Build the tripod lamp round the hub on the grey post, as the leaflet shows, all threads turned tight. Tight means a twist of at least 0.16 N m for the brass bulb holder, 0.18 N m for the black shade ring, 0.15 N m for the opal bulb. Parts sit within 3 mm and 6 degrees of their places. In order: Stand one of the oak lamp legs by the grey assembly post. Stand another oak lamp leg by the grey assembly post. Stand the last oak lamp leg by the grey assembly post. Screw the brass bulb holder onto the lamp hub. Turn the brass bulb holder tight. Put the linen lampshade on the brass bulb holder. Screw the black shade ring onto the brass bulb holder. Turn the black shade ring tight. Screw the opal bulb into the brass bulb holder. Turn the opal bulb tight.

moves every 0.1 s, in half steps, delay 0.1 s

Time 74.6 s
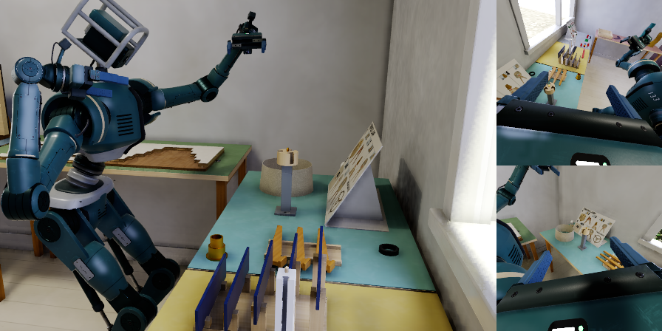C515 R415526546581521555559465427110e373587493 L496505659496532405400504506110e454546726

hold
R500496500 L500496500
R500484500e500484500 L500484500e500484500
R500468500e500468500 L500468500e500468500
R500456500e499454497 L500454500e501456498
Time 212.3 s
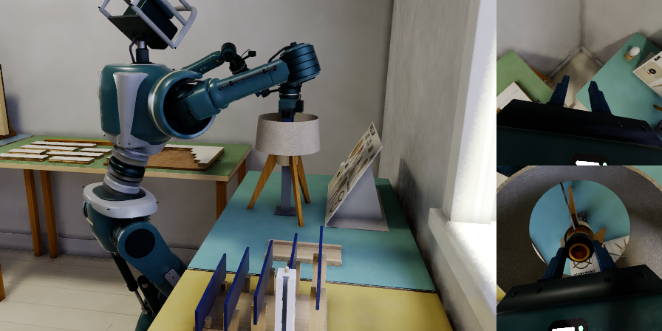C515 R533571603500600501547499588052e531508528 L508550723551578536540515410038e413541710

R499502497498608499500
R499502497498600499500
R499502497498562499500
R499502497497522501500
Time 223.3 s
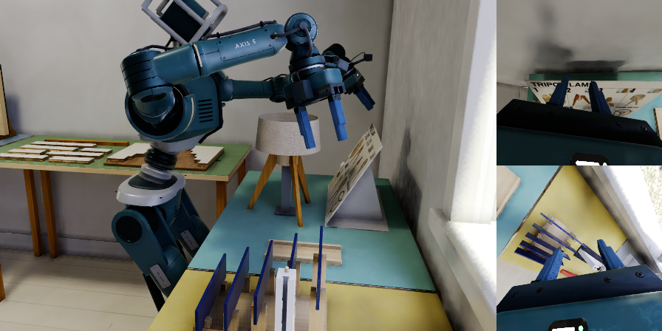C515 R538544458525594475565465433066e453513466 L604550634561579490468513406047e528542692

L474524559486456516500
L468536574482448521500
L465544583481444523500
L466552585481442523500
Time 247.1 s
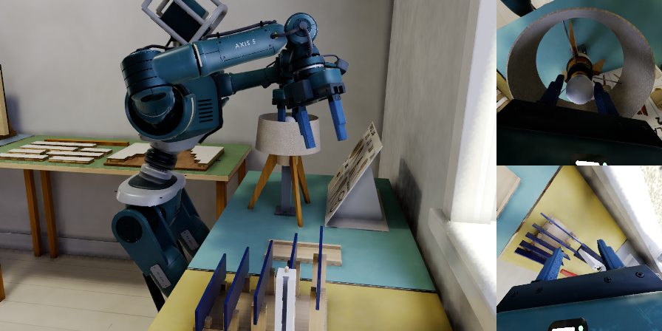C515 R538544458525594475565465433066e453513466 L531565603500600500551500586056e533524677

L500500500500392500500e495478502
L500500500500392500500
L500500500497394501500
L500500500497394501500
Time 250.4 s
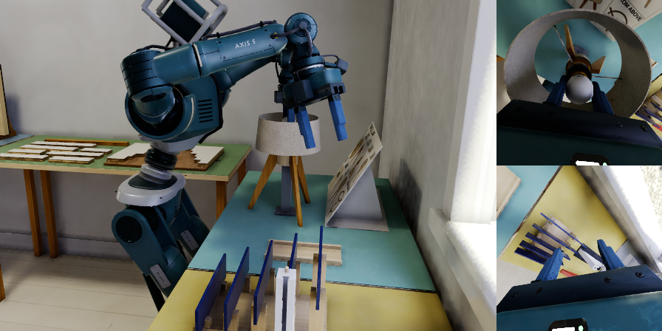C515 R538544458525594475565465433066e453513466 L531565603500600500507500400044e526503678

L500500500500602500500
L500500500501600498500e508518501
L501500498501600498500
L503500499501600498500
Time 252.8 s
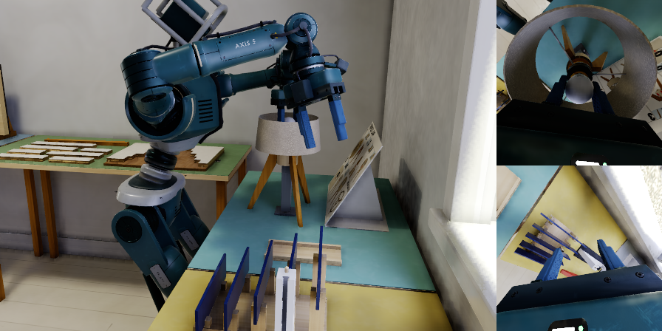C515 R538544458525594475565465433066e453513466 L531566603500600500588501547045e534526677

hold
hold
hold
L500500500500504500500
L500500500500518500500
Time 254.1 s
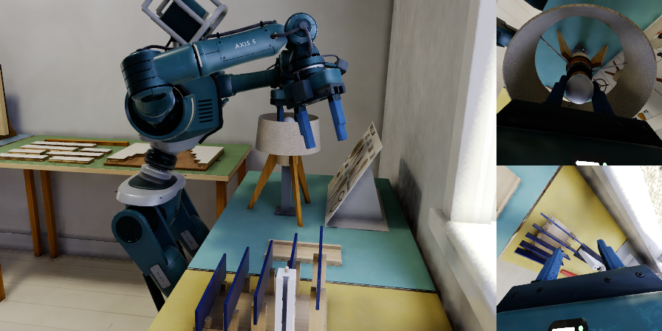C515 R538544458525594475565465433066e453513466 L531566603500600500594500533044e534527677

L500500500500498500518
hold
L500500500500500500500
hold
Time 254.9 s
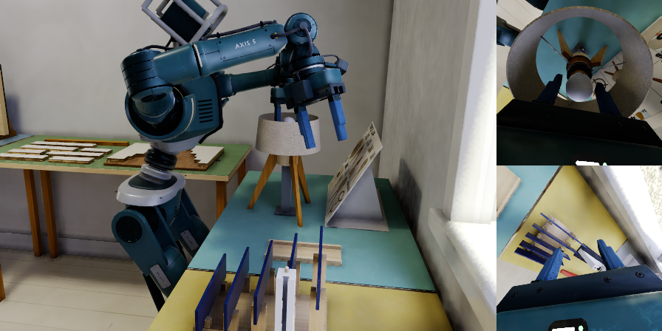C515 R538544458525594475565465433066e453513466 L531563603500600500594500534062e534526677

L499436502496496499500
L502426511480484490500
L511424523467472486500
L526434544462464482500e454490588
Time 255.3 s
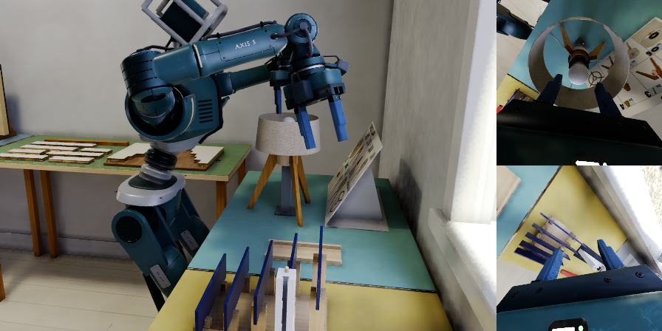C515 R538544458525594475565465433066e453513466 L532549604505599490591499541062e532521679

L546448560467458479500
L564466575475454482500
L575478584484456486500
L581490586492458488500
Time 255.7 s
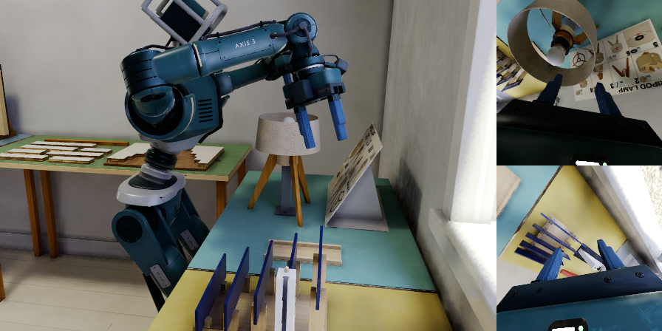C515 R538544458525594475565465433066e453513466 L545539621528592473570500571062e519522702

L581496586495460490500
L582500588498460493500
L582502588502462494500
L578506583502464494500
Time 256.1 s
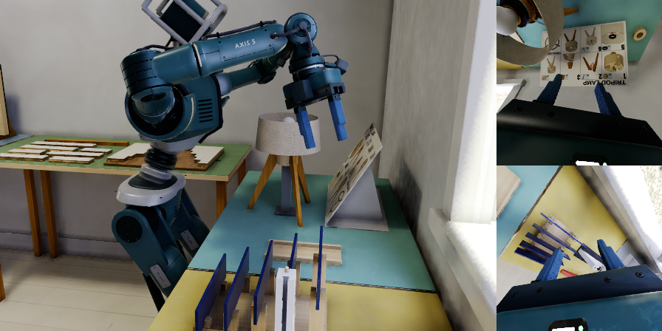C515 R538544458525594475565465433066e453513466 L561538638539590480549499587062e513525708

L575510575501464492500e484504515
L564514562499470491500
L551516547498478493500
L535520526500486496500
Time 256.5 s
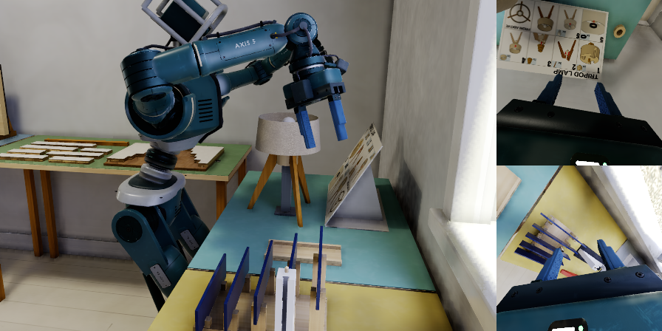C515 R538544458525594475565465433066e453512466 L578541654547587490525497597062e510528712

L524518511501492498500
L510512502
hold
hold
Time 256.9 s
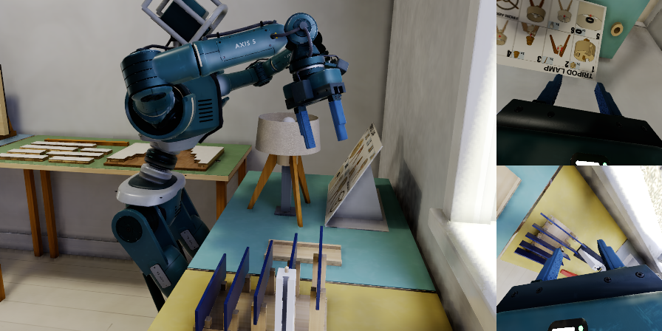C515 R538544458525594475565465433066e453512466 L581544655548587492521497598062e510528711

L500500500
hold
hold
hold
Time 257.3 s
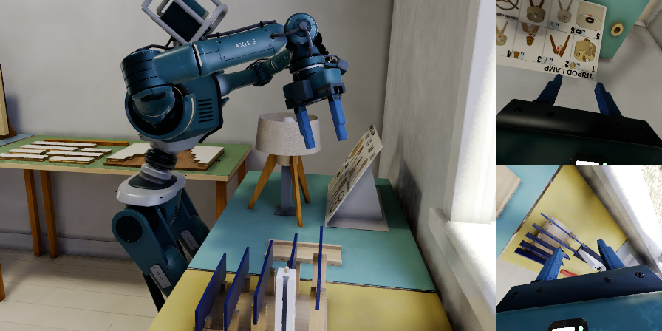C515 R538544458525594475565465433066e453512466 L581544655549587492521497598062e510528711

hold
hold
hold
hold
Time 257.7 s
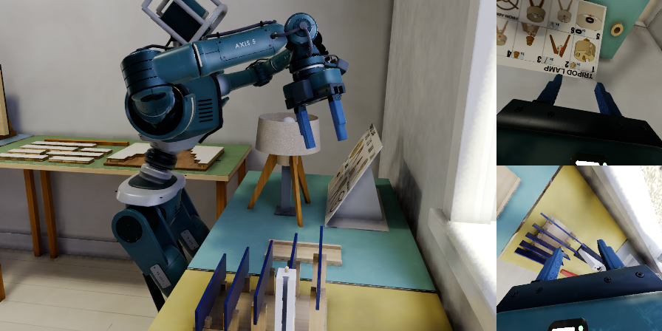C515 R538544458525594475565465433066e453512466 L581544655549587492521497598062e510528711

done
